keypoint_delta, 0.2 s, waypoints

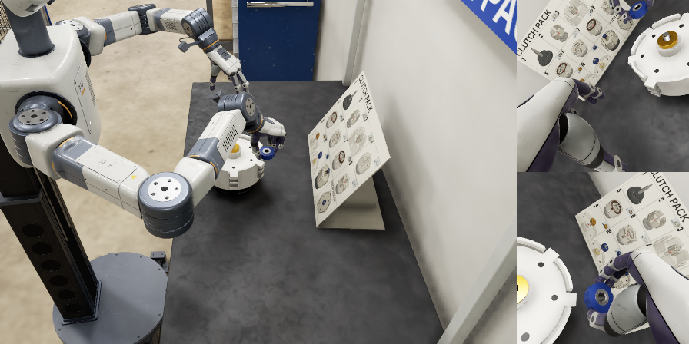R 29 771 934, 1 100 1, 77 -1 64, 36, tips 15 22 124, 24 72 125, 6 73 125, -9 41 58, -21 41 52. L -92 740 1191, 0 100 0, -88 0 47, 96, tips 15 9 124, 24 -102 125, 6 -102 125, -10 -40 66, -21 -39 60. Base. Camera 939, 1 67 74, 100 -1 0

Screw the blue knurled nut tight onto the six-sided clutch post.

R457467526512499505486501491t502518496i499490498m499490497r499501499l500500499 L500500500504500498496500502t500500500i500500500m500500500r500500500l500500500 B500500500
